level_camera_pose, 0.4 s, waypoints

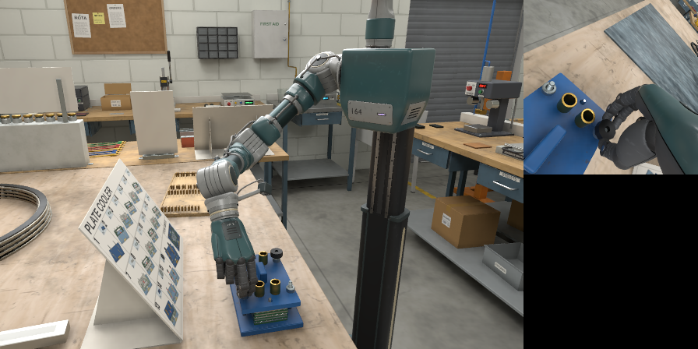R -44 458 649, 0 100 0, 36 0 -93, 20, tips 15 32 123, 24 69 125, 6 66 125, -9 40 64, -21 39 57. Base. Camera 545, 0 32 95, 100 0 0
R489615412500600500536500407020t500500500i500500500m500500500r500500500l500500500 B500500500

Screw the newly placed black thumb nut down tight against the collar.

R490614412499600500457499410005t503518494i499489497m500489497r500500496l501501498
